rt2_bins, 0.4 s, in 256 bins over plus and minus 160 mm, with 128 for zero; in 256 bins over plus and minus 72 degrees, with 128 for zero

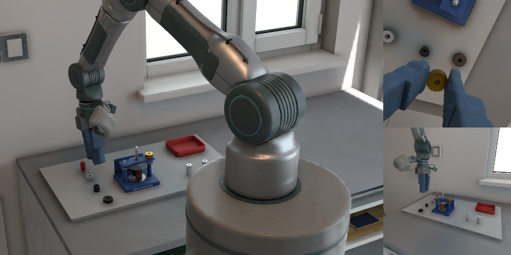R 590 166 133, -14 -3 -99, -98 -10 14, 22. Base. Camera -915 680 977, 80 -43 -43, -47 -88 1

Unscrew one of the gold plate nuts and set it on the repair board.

0 121 167 76 128 128 45 218 128 128 128
